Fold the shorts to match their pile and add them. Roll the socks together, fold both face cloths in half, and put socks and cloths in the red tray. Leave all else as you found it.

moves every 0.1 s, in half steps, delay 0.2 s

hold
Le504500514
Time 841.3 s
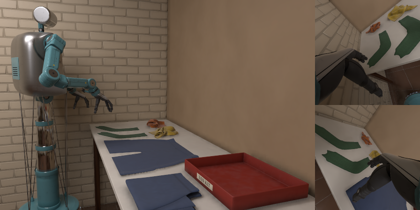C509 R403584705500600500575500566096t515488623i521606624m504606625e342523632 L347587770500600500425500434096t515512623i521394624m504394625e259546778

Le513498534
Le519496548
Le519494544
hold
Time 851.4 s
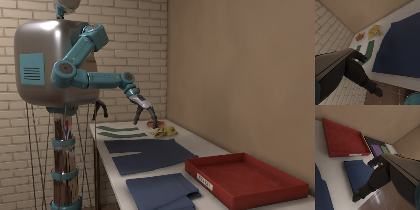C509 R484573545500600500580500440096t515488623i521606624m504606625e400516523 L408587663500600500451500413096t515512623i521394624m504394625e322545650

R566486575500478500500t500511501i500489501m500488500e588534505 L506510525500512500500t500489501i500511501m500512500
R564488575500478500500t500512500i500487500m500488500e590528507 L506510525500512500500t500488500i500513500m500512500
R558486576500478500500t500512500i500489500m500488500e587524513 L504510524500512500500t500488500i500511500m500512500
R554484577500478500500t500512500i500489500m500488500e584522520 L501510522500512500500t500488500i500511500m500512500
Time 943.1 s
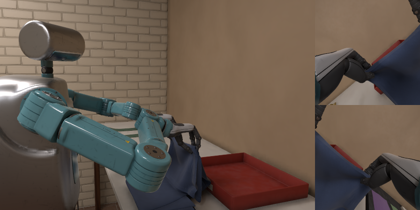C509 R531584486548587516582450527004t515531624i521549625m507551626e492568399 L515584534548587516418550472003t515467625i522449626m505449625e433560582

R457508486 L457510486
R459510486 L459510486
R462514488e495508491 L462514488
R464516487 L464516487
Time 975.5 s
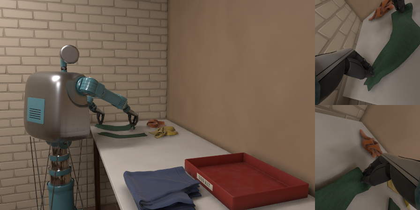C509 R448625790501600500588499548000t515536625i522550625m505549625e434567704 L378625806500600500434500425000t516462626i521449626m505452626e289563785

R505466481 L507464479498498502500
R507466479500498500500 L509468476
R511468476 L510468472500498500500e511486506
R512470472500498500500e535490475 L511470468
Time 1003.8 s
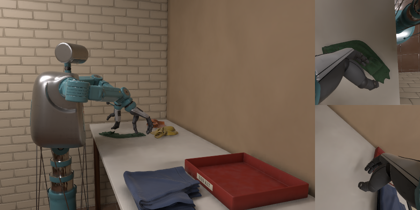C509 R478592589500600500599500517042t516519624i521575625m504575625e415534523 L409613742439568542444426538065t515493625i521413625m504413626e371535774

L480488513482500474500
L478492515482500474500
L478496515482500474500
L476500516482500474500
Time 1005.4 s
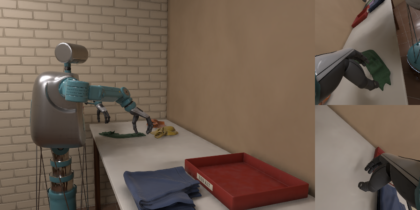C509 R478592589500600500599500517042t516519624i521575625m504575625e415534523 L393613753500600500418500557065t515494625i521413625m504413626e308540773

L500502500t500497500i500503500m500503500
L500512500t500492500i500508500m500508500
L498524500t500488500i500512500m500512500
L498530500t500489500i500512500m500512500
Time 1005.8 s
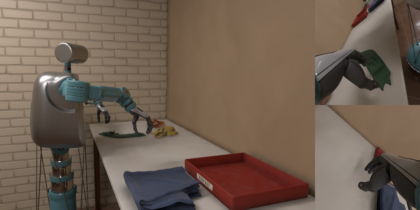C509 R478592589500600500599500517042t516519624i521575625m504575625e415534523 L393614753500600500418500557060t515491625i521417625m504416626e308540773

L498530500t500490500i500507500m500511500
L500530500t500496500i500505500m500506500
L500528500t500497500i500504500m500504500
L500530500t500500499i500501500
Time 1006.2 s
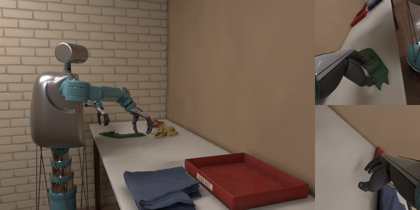C509 R478592589500600500599500517042t516519624i521575625m504575625e415534523 L393619753500600500418500557036t515479625i521428625m504429626e311540774

L500530500t500495499i500504499m500502499
L500530500t500498500i500501500m500500499
L500528500t500497500i500503500m500501500
L502528500t500494499i500505499m500502499
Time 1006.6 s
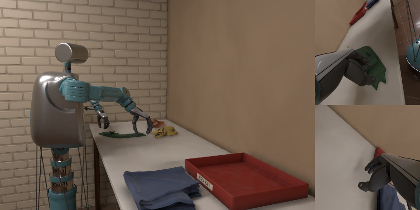C509 R478592589500600500599500517042t516519624i521575625m504575625e415534523 L393626753500600500418500557029t515476624i521432625m504432625e314541775

L500528500t500500501i500499500m500499500
L500518498t500501500
L500506500
hold
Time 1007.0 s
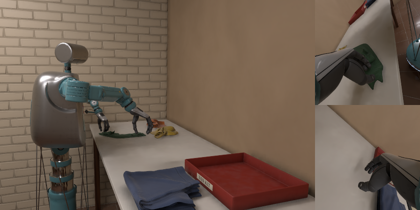C509 R478592589500600500599500517042t516519624i521575625m504575625e415534523 L393631753500600500418500557026t515474624i521433625m504432625e317542776

Lt500501500
hold
L500502500
L500504500
L500506500
L500506500
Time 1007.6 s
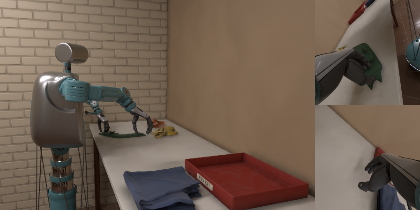C509 R478592589500600500599500517042t516519624i521575625m504575625e415534523 L393632753500600500418500557030t515476624i521431625m504431625e318542777

L500506500
L500504500
L500504500
L500506500
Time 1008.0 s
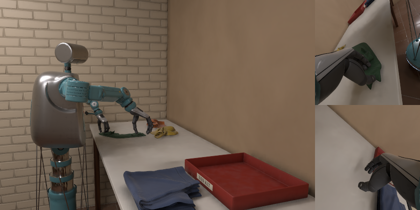C509 R478592589500600500599500517042t516519624i521575625m504575625e415534523 L393633753500600500418500557030t515476624i521431625m504431625e319542777

L500506500
L500504500
hold
L498504500
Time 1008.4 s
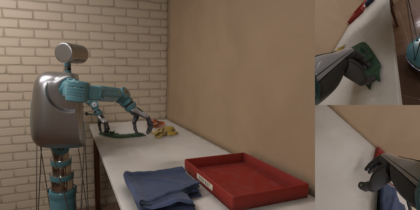C509 R478592589500600500599500517042t516519624i521575625m504575625e415534523 L393634753500600500418500557030t515476624i521431625m504431625e319542777

hold
Lm501500501
Lt500498500i500502500m501502500
Lt500496500i500504500m500504500
L498504500500500502500t500496500m500505500
Lt500496500i500504500
L498506500t500496500i500504500m500504500
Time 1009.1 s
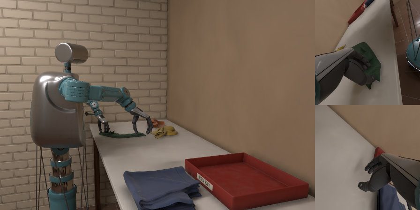C509 R478592589500600500599500517042t516519624i521575625m504575625e415534523 L393634753500600500418500557025t515473624i521433625m504433625e319542777

Li500504500m500504500
Lt500497500i500504500m500504500
Lt500497500i500504500m500504500
Lt500496500i500504500m500504500
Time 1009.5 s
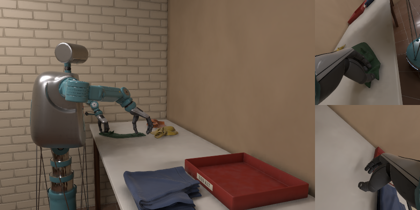C509 R478592589500600500599500517042t516519624i521575625m504575625e415534523 L394634753500600500418500557016t515469624i521438625m504438625e319542777

Lt500496500i500504500m500504500
Lt500496500i500504500m500504500
Lt500496500i500504500m500504500
Lt500496500i500505500m500504500
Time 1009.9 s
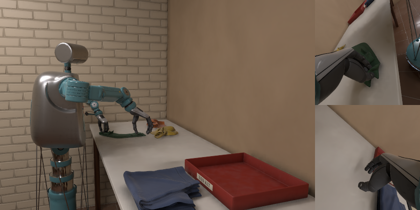C509 R478592589500600500599500517042t516519624i521575625m504575625e415534523 L394634753500600500418500557008t515465624i521442625m504443625e319542777

Lt500496500i500505500m500504500
L496506503t500495500i500505500m500504500
L496506503t500494500i500501500m500505500
L496506503t500492499m500505500
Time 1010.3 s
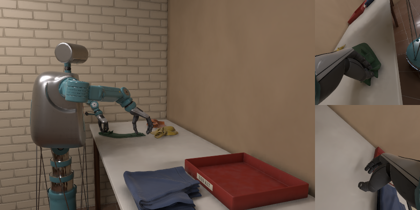C509 R478592589500600500599500517042t516519624i521575625m504575625e415534523 L394634753500600500418500557001t515463625i521446626m504447625e319542777

Lt500496499m500506500
Lt501485495i499511497m500504498
L496506503t502474489i498519493m501507495
Lt504465483i497524489m501510493
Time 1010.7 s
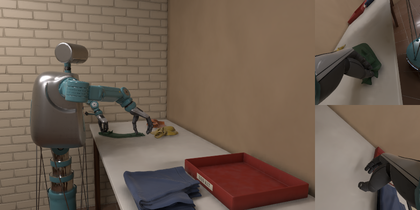C509 R478592589500600500599500517042t516519624i521575625m504575625e415534523 L394634753500600500418500557000t515463626i521446626m504450626e319542777

L498504500
L498504500
hold
L498506500
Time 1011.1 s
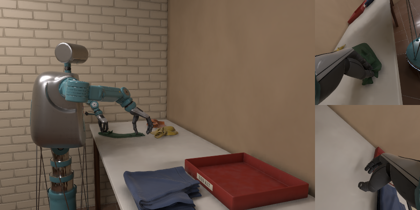C509 R478592589500600500599500517042t516519624i521575625m504575625e415534523 L393634753500600500418500557000t516462626i522448626m504451625e319542777

hold
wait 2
L499494496506500511500
L501482496513500520500
L506476497515500522500
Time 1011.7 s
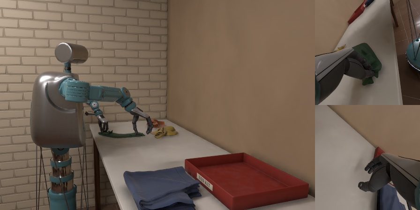C509 R478592589500600500599500517042t516519624i521575625m504575625e415534523 L393634753497600501418497557000t517462626i522448626m504451625e320542777

L504476497516500524500
L506478497518500524500
L505482495518500524500
L507486495516500524500
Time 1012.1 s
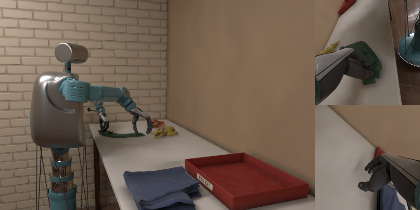C509 R478592589500600500599500517042t516519624i521575625m504575625e415534523 L393629753480597513420476555000t517462625i522448626m504452624e325542778

L509488493516500524500
L511488494516500524500
L511488492515500522500
L513490492515500522500
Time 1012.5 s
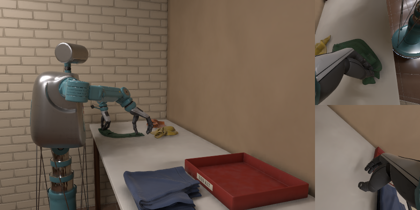C509 R478592589500600500599500517042t516519624i521575625m504575625e415534523 L395625752464590524426456551000t517462625i522448626m504452624e336541780

L513492490518500524500
L515494490518500524500
L515496490516500524500
L515500490516500524500e577494487
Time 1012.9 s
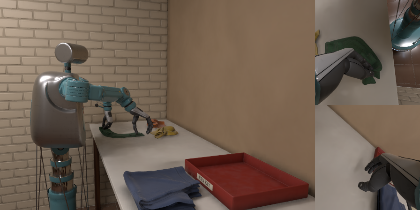C509 R478592589500600500599500517042t516519624i521575625m504575625e415534523 L397623750448577536436436543000t517462625i522448626m504452624e350541780

L515502490516502524500
L515504490515502522500
L517508489515500522500
L517510489516500524500
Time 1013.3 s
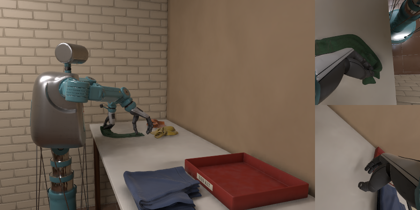C509 R478592589500600500599500517042t516519624i521575625m504575625e415534523 L399623749437564544447423537000t517462625i522448626m504452624e367541776

L516512487516500524500
L518512487515500522500
L520514487515500522500
L520518487517500522500
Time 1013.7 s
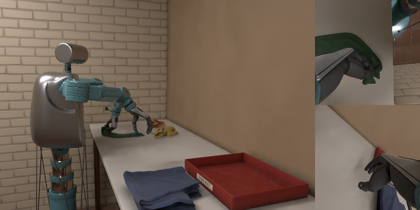C509 R478592589500600500599500517042t516519624i521575625m504575625e415534523 L403625746426545550463411526000t517462625i522448626m504452624e381544769

L518518485515500522500
L511510490
L504504497503500506500
hold
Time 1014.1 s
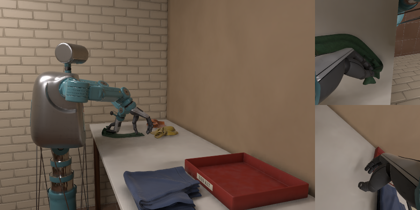C509 R479592589500600500599500517042t516519624i521575625m504575625e415534523 L406627744421531553474405518000t516462625i522448626m504452624e392549760

L500500500
hold
Lt502466484m500507496
L502498500500502498500t501476489i497514493m500502498
L506496497499502496500t500494496i498499498m500491500
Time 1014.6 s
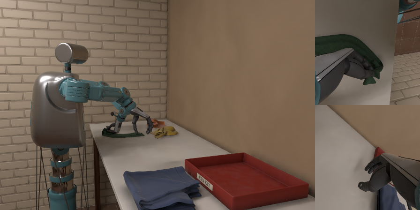C509 R478592589500600500599500517042t516519624i521575625m504575625e415534523 L406627744421530554475405517000t516462625i522448626m504452624e392549759

L506494497497500496500t499508499i500489500m501487501
L506494497497500496500t500511500i502486501m501485502
L506496497497500496500t500512501i501489500m501488502
L506496497t500505500i500496499m500494501
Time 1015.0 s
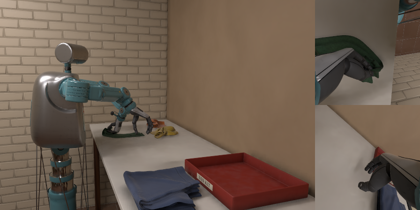C509 R478592589500600500599500517042t516519624i521575625m504575625e415534523 L407626743422533554473405519006t515463624i521442626m504443624e392548760

L504498497500500498500i500501499m500499500
hold
L500500500
hold
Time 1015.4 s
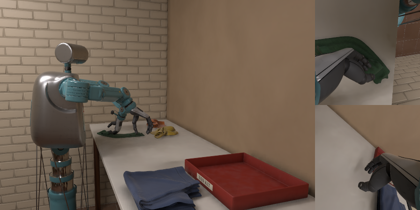C509 R478592589500600500599500517042t516519624i521575625m504575625e415534523 L408626743423535554471406519020t515471624i521435625m504435625e392548760

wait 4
L518486487493500493500t500503500i500497500m500497500
L535474477487500484500t500509500i500491500m500491500
L526468484485500478500t500514500i500486500m500486500e479468521
L506468497482500474500t500517500i500483500m500484500e461466536
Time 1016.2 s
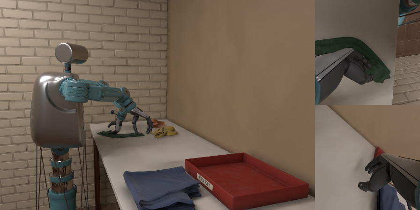C509 R478592589500600500599500517042t516519624i521575625m504575625e415534523 L412623740425541552466409524027t515474624i521432625m504432625e391546760

L493466505480500473500t500518500i500482500m500483500
L489466506479500471500t500517500i500484500m500484500
L489468508479500471500
L487472508480500473500m500494500
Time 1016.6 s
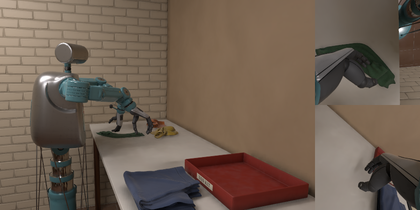C509 R478592589500600500599500517042t516519624i521575625m504575625e415534523 L412618740434560546451420534063t515492624i521413626m504414625e380540769

L485476510480500473500
L485480510479498471500
L485486510479500471500
L485490510480500473500
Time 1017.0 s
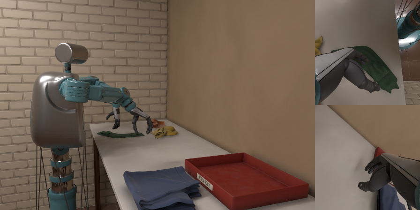C509 R478592589500600500599500517042t516519624i521575625m504575625e415534523 L410613742449579536436438545080t515501624i521406625m504406625e362538777

L483496511480500473500
L483498511480500473500
L484500513479500471500
L482500513479500471500
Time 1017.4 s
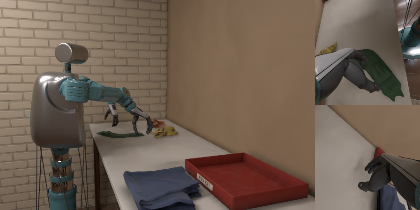C509 R478592589500600500599500517042t516519624i521575625m504575625e415534523 L407611743470593521424463553080t515501624i521406625m504406625e343539780

L480502513480500473500
L480504513480500473500
L480506513479500471500
L480506513479500471500
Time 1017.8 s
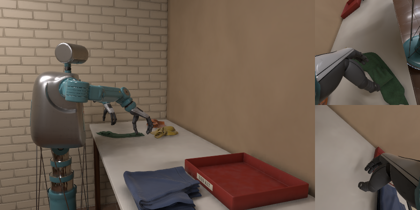C509 R478592589500600500599500517042t516519624i521575625m504575625e414534523 L405612745488599508419485557080t515501624i521406625m504406625e325540779

L480508515480500473500
L480510515482500474500
L487508510489498483500
L497504505497500492500
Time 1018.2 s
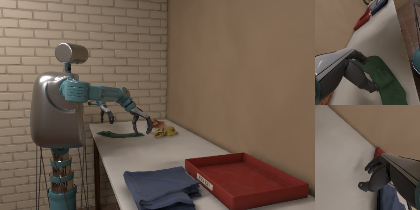C509 R478592589500600500599500517042t516519624i521575625m504575625e415534523 L401613748509599493419511557080t515501624i521406625m504406625e313540775

L500500500
hold
L498500500t500496500i500502500m500503500
L489504508500500502500t500491500i500508500m500508500
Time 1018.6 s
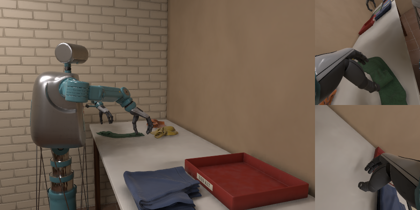C509 R478592589500600500599500517042t516519624i521575625m504575625e415534523 L400614748515598490419518556080t515501624i521406625m504406625e311540774

L480508513503500506500t500487500i500512500m500512500
L476510516503500506500t500488500i500512500m500512500
L478512513503500506500t500488500i500512500m500512500
L480514513503500506500t500490500i500512500m500512500
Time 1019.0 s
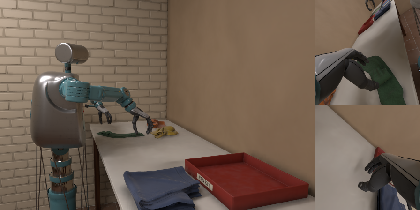C509 R478592589500600500599500517042t516519624i521575625m504575625e415534523 L397615750512599491419515557060t515491624i521416626m504415625e309540773

L480514513505500505500t500491500i500512500m500512500
L482514513505500505500t500491500i500506500m500505500
L483516511503500506500t500498500i500504500m500505500
L485518510503500506500t500497500
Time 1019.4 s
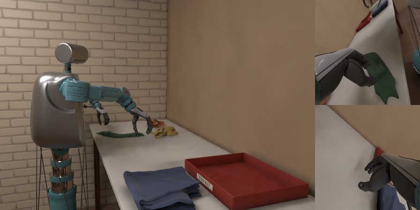C509 R478592589500600500599500517042t516519624i521575625m504575625e415534523 L393618753509599494418511557034t515479624i521430626m504430626e307539772

L485518510503498506500t500499500i500503500m500502500
L489518508503500506500t501492499i499506499m500503499
L491520505503500504500t500499500i500501500m500500499
L491522505503500504500t500499500i500498500
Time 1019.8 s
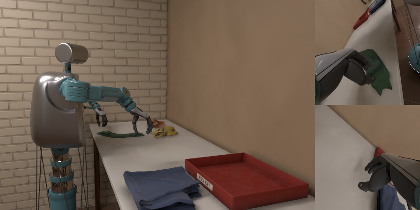C509 R478592589500600500599500517042t516519624i521575625m504575625e415534523 L389621756505600496418506556027t515475624i521433626m504433626e308539773

L491522507505500503500i500497500m500499500
L493524505505500503500t500501500
L494526503503500504500
L496528503
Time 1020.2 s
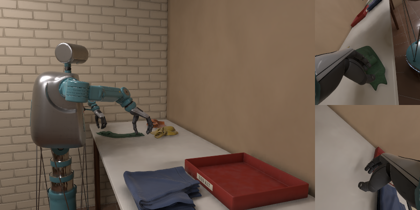C509 R478592589500600500599500517042t516519624i521575625m504575625e415534523 L387627757502600499418502557025t515473624i521433625m504433625e309539773

L497526505503500504500
L496516503
L500506500
hold
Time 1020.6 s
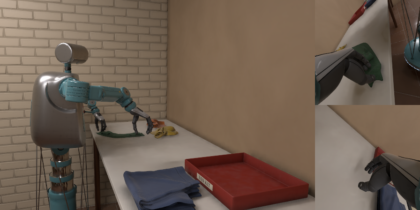C509 R478592589500600500599500517042t516519624i521575625m504575625e415534523 L386632758499600500418499557026t515474624i521433625m504433625e312540774

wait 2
L500502500
L500504500
L500506500
L498506500
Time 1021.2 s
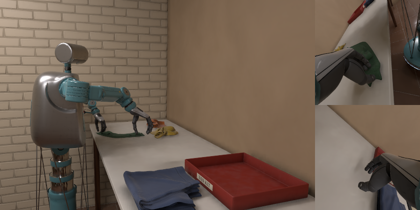C509 R478592589500600500599500517042t516519624i521575625m504575625e415534523 L386632758499600500418499557026t515474624i521433625m504433625e312540775

L498504500
L500504500
L500506500
L500506500
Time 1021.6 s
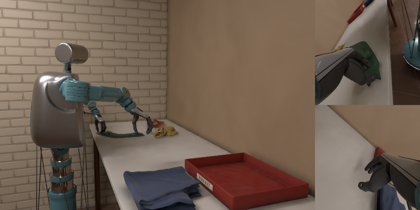C509 R478592589500600500599500517042t516519624i521575625m504575625e415534523 L386633758499600500418499557026t515474624i521433625m504433625e313541775

L500504500
L500504500
hold
Lm500499501
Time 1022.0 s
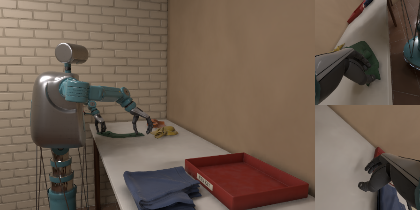C509 R478592589500600500599500517042t516519624i521575625m504575625e415534523 L386634758499600500418499557026t515474624i521433625m504433625e313541775

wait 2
Li501499501
L500504500t500496500i500503500m500504500
Li500504500
Lt500496500i500505500m500505500
Lt500496500m500504500
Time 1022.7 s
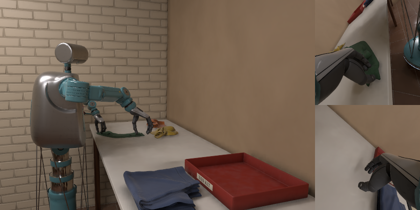C509 R478592589500600500599500517042t516519624i521575625m504575625e415534523 L387634758500600500418500557021t515471624i521435625m504436625e313541775

Li500504500m500504500
Lt500496500i500505500m500505500
Lt500496500
L498506500t500496500i500505500m500504500
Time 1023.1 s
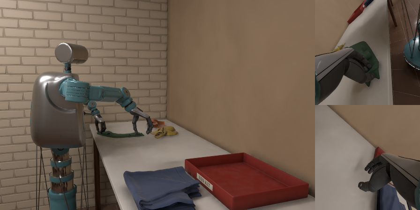C509 R478592589500600500599500517042t516519624i521575625m504575625e415534523 L387634757500600500418500557012t516467624i521440625m504441625e313541775

Lt499496500i500505500m500505500
Lt499496500i500505500
Lt500496500i500505500m500505500
L496504503t500495500i500505500m500505500
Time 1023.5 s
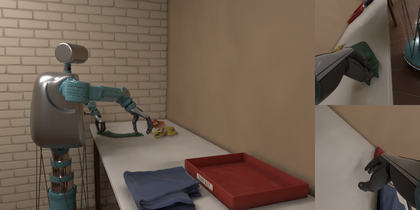C509 R478592589500600500599500517042t516519624i521575625m504575625e415534523 L387634757500600500418500557002t515463624i521446625m504446625e313541775

Lt500494500m500505500
Lt500493500i500500499m500505500
L498506500t501490497i499507498m500503499
Lt502478492i498515494m500507496
